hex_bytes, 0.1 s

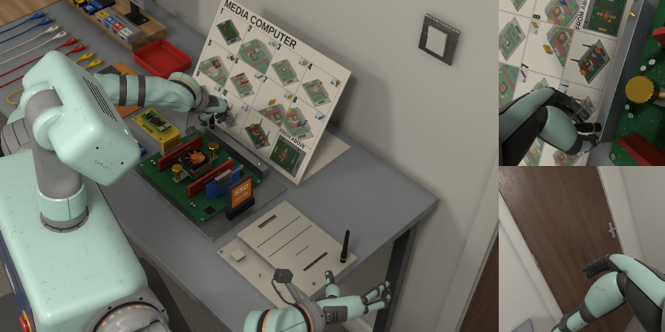R 194 1049 740, 34 34 87, 94 -11 -33, 81, tips 13 -10 103, 18 89 104, 3 90 105. L -80 1246 1356, -16 93 33, -89 0 -45, 25, tips 13 -21 104, 18 -58 105, 3 -59 105. Base. Camera 1306, 1 72 69, 100 -1 0

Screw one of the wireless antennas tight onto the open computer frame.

8008008008008008000008008008008008008008008008007FA8097F47E37FF7E8B01800800800800800800800800800800800800
